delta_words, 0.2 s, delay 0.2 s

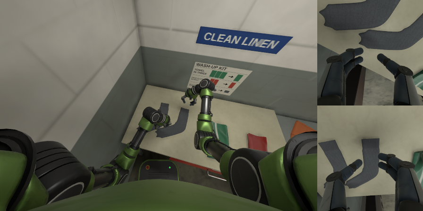R 245 731 492, 0 100 0, 96 0 -27, 36, tips 0 -27 145, 12 26 147, -12 26 146. L 31 734 280, 0 100 0, 97 0 24, 32, tips 0 25 146, 12 -24 146, -12 -24 146. Base. Camera 1746, 0 84 54, 100 0 0

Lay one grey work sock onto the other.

R right 3 down 2 away 1 tipaway 0 open 1t500500500i500501500m500500500 L right 3 down 1 away 1 tipaway 0t500500500i500500500m500501500 B500499500
